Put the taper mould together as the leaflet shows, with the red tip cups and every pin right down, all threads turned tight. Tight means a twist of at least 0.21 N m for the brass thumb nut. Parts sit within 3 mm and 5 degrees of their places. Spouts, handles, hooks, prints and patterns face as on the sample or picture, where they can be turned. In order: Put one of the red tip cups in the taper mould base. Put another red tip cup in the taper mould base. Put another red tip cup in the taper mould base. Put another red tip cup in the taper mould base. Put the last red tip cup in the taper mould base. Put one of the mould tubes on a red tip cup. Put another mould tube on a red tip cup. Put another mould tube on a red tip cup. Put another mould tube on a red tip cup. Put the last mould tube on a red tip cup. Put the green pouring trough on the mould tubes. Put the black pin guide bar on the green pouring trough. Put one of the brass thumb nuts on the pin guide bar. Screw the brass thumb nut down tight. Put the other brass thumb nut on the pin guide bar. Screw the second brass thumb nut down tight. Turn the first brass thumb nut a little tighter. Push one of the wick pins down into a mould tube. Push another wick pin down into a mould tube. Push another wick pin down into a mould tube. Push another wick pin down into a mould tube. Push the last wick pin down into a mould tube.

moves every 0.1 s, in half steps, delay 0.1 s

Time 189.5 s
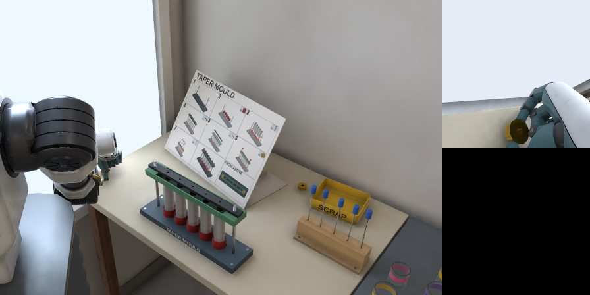C534 R411733557500600500484500599014t518526606i517566608m506544566r490541558l479541553e421667455

R551420452500524500500i501495498m500500501l500500501
R559416449500526500500t499502499
R560416447500526500500t499503499i501494497m500500499r500501499l500500499
R562416447500526500500m500500498r500501498
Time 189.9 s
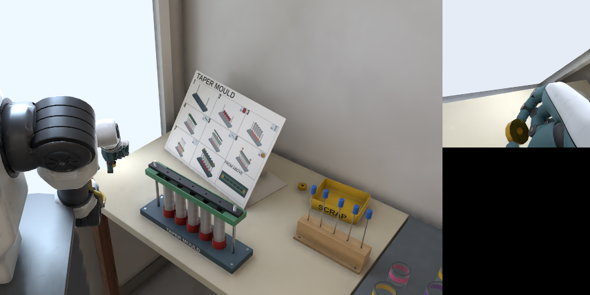C534 R421718548500600500499500600014t517526606i517566608m506544567r490542559l478541554e425674443

R562418445498526500500t500504498i501493497m500500497l500501498
R564418442498528498500t500505498
R564418442498528498500i501493497m500501498r500500499
R564418442500528498500
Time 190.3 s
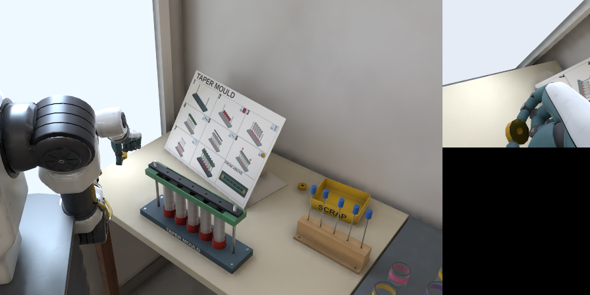C534 R433703538500600500517500599014t517526606i517566608m506544564r490543557l478542552e430677437

R564418444500526500500
R566418444498526500500
R566428444498526500500
R564446444498524498500
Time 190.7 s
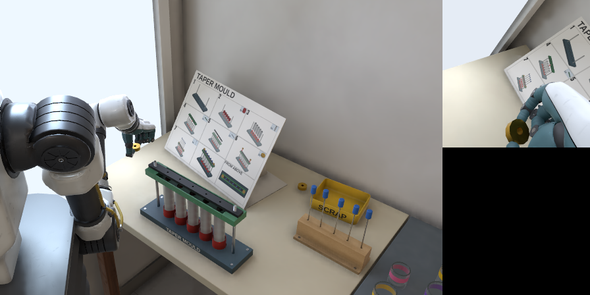C534 R446689527499600500534500594014t517526606i517566608m506545563r490543556l478542552e439679434

R560468447500522498500
R553484452500518498500
R542498461498514500500
R531504470498510500500
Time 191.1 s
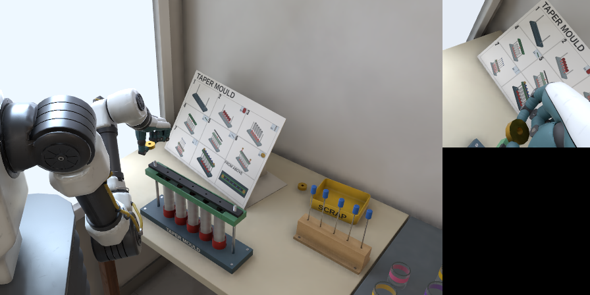C534 R457683518500600501546500589014t517526606i517566608m506545563r490543556l478542552e450679429

R520508482500508500500
R509508491
R504506496
R502504498
